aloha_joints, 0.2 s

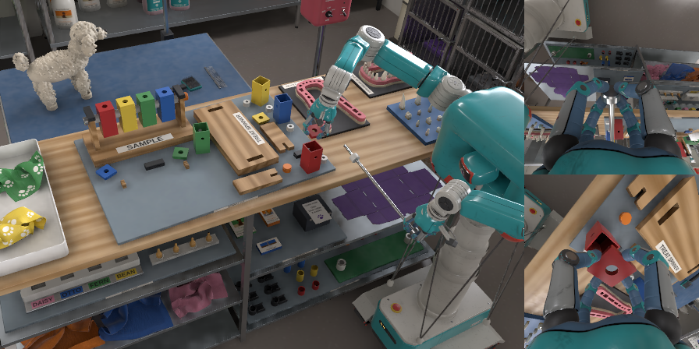R joints 96 79 -79 101 -85 91 -50, 490 -379 176, 15 -14 -98, 2 -99 15, 43, tips 0 -27 122, 27 0 122, 0 29 123, -29 0 122. L joints 109 53 -94 110 -66 57 120, 422 78 124, 2 -30 -95, 66 72 -21, 16, tips 0 14 121, 14 0 122, 0 -15 122, -14 0 122. Torso joints 397. Base. Camera 1311 730 1256, -36 -63 -69, -89 45 6
[1.903, 0.931, -1.648, 1.919, -1.157, 0.991, 2.098, 0.12, 0.000, 0.014, 0.121, 0.014, 0.000, 0.122, 0.000, -0.015, 0.122, -0.014, 0.000, 0.122, 1.670, 1.380, -1.380, 1.757, -1.477, 1.591, -0.879, 0.34, 0.000, -0.027, 0.122, 0.027, 0.000, 0.122, 0.000, 0.029, 0.123, -0.029, 0.000, 0.122, 0.397, 0.000, 0.000, 0.000]

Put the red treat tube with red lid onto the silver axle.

[1.899, 0.937, -1.645, 1.923, -1.156, 0.984, 2.095, 0.00, 0.000, -0.011, 0.104, -0.023, -0.008, 0.092, -0.001, 0.023, 0.086, 0.027, -0.004, 0.074, 1.665, 1.379, -1.381, 1.762, -1.479, 1.587, -0.874, 0.22, 0.000, 0.007, 0.101, -0.016, 0.001, 0.090, -0.003, -0.017, 0.089, 0.016, 0.001, 0.087, 0.397, 0.000, 0.000, 0.000]
